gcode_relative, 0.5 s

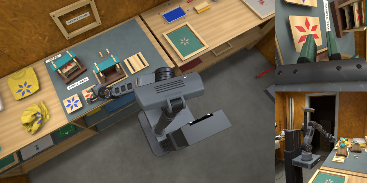R 317 469 159, 54 63 -56, 67 9 74, 24. Base. Camera -148 311 1168, 33 -10 -94, -39 -92 -3

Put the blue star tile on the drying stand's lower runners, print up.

G91 G1 X-44.6 Y86.2 Z-55.3 A-8.5 B-26.5 C-7.5 S24.3
